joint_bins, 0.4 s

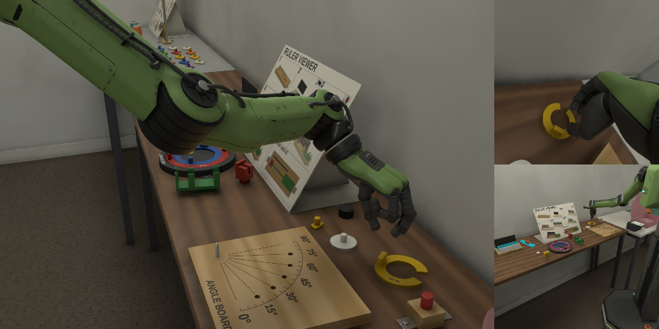R joints 9 46 62 -78 92, 363 -663 84, -6 -14 -99, -22 -96 15, 22, tips 15 28 124, 24 65 125, 7 65 125, -10 40 66. Torso joints 822. Base. Camera -412 -735 548, 84 35 -42, 38 -93 -2

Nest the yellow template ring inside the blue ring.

130 123 115 143 128 60 128 128 128 128 128 128 128 128 128 128 128 128 128 128 128 128
